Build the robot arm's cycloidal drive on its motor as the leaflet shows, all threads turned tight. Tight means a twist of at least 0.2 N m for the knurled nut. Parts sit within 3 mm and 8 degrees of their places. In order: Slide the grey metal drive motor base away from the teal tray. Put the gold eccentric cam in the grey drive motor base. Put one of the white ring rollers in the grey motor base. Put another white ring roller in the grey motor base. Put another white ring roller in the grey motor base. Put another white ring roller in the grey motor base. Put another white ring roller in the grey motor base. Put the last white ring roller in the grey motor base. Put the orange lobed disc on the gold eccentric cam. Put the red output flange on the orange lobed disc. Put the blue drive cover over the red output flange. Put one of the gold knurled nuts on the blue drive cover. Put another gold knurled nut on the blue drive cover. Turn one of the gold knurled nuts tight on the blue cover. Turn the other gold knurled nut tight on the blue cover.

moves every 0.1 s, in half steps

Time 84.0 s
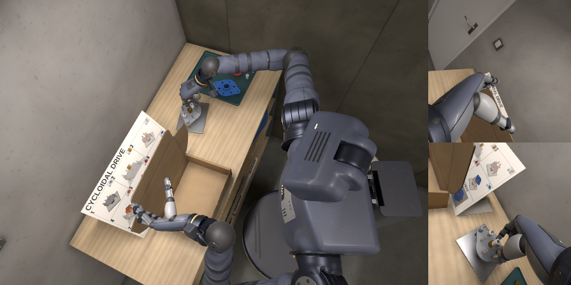C565 R446766411495600499403495478002t515536624i516560625m507545563r490543556l478542551e551723427 L435688296449505586582473550096t515512623i521394624m504394625r487393622l472396602e477747227

R486522453
R494526481
R500516496
R500504500
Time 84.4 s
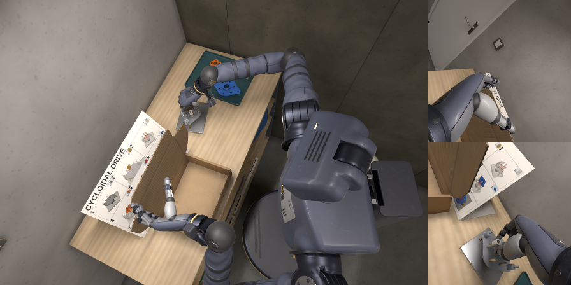C565 R445770406495600499402495479002t515536624i516560625m507545563r490543556l478542551e549724427 L435688296449505586582473550096t515512623i521394624m504394625r487393622l472396602e477747227

R500500500
hold
hold
hold
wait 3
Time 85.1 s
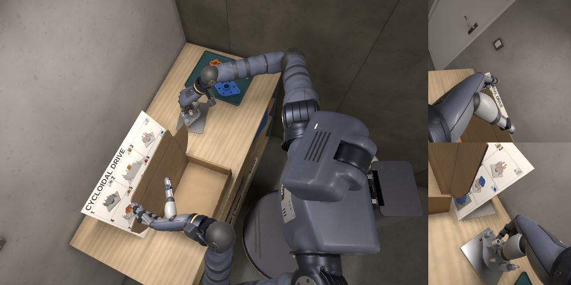C565 R445770406495600499402495479002t515536624i516560625m507545563r490543556l478542551e549724427 L435688296449505586582473550096t515512623i521394624m504394625r487393622l472396602e477747227

R502502499
hold
R503504501499500503500
R502508499
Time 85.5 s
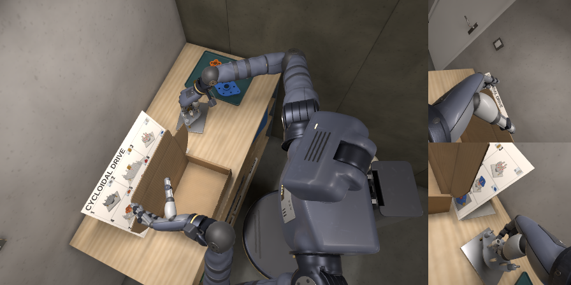C565 R445771406494600498402493479002t515536624i516560625m507545563r490543556l478542551e549724427 L435688296449505586582473550096t515512623i521394624m504394625r487393622l472396602e477747227

R502512499
R500510500
R500510500
R500510500
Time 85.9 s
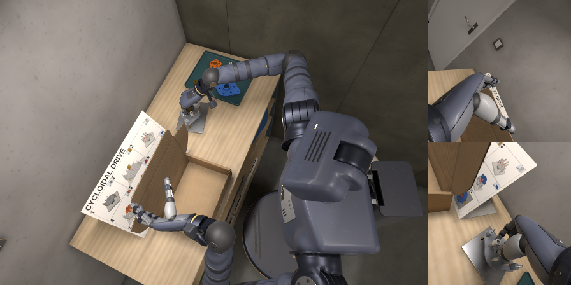C565 R445773406494600498402493479002t515536624i516560625m507545563r490543556l478542551e550726426 L435688296449505586582473550096t515512623i521394624m504394625r487393622l472396602e477747227

R500510500
R500510500
R502510499
R500510500
